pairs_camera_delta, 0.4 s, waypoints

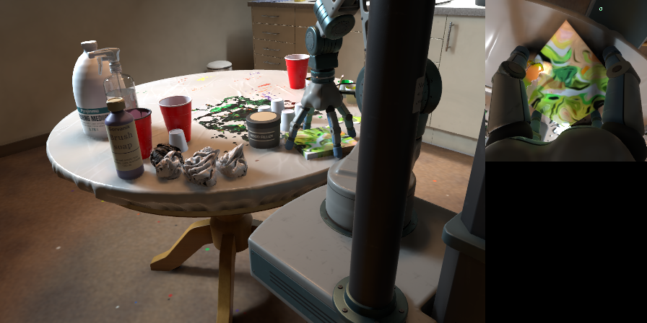R 214 -63 1055, 7 89 45, -96 18 -22, 160, tips 0 -93 158, 93 0 158, 0 93 158, -93 0 158. Camera 446, -7 -89 -45

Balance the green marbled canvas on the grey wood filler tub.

grip=-2 thumb thumb_x=+0 thumb_y=+7 thumb_z=+0 index index_x=-7 index_y=+0 index_z=+0 middle middle_x=+0 middle_y=-7 middle_z=+0 ring ring_x=+7 ring_y=+0 ring_z=+0
